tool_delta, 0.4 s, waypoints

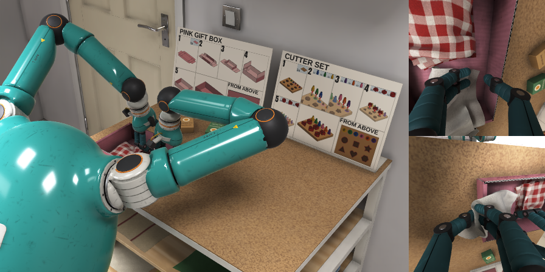R -110 799 1148, -9 97 21, -79 -20 58, 0, tips 0 -8 146, 12 4 147, -12 3 148. L -171 837 1298, 16 96 23, 58 -28 77, 23, tips 0 21 145, 12 -19 146, -12 -19 146. Base. Camera 897, 0 53 85, 100 0 0

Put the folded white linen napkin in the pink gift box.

Rt500520490i500484492m500484491 L494501475504498519508t500505500i500496500m500495500 B500500500
